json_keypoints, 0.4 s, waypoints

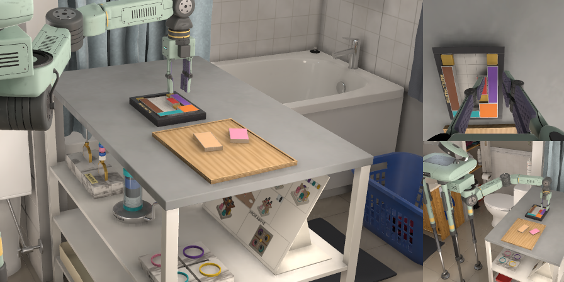R 771 355 62, 0 0 -100, 100 -2 0, 36. Base. Camera -120 -1435 745, 45 80 -39, 88 -48 4
{"arm": {"points": [770.8, 355.1, 182.0, 742.9, 355.5, 62.0, 798.6, 354.6, 62.0]}, "base": [0.0, 0.0, 0.000]}

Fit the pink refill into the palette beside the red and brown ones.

{"arm": {"points": [783.6, 208.4, 193.4, 743.8, 217.4, 73.6, 822.5, 199.5, 73.3]}, "base": [-0.1, -0.1, 0.000]}
